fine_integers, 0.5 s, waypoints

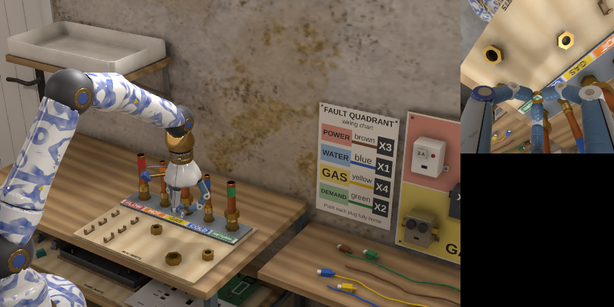R 538 -74 92, 1 0 -100, 96 27 1, 15, tips 0 -16 132, 14 8 132, -13 8 132. Base. Camera -629 -1033 994, 74 51 -44, 56 -83 -2
53784,-7449,9199,18961,24897,56,1518,0,-1577,13174,1394,781,13184,-1300,752,13244,0,0,0

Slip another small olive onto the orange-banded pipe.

59623,2044,15938,21178,23123,144,55,0,-1386,13075,943,614,12997,-899,453,12944,20,-1,-6
